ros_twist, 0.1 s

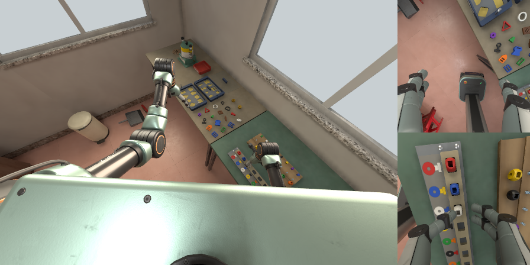R 349 -307 58, 4 -5 -100, 51 -86 7, 26, tips 0 -22 145, 12 22 147, -12 21 146. L 598 165 262, 0 0 -100, 0 -100 0, 126, tips 0 75 145, 12 -74 147, -12 -74 147. Base. Camera 117 3 853, 47 2 -88, 5 -100 0

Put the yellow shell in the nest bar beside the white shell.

right_twist: {linear: {x: 0.178, y: -0.096, z: 0.002}, angular: {x: 0.00, y: 0.00, z: -0.35}}
right_gripper: {position: 0.027}
right_thumb: {thumb_x: 0.000, thumb_y: 0.000, thumb_z: 0.000}
right_index: {index_x: 0.000, index_y: 0.000, index_z: 0.000}
right_middle: {middle_x: 0.000, middle_y: 0.000, middle_z: 0.000}
left_twist: {linear: {x: 0.000, y: 0.000, z: 0.000}, angular: {x: 0.00, y: 0.00, z: 0.00}}
left_gripper: {position: 0.126}
left_thumb: {thumb_x: 0.000, thumb_y: 0.000, thumb_z: 0.000}
left_index: {index_x: 0.000, index_y: 0.000, index_z: 0.000}
left_middle: {middle_x: 0.000, middle_y: 0.000, middle_z: 0.000}
cmd_vel: {linear: {x: 0.000, y: 0.000}, angular: {z: 0.00}}
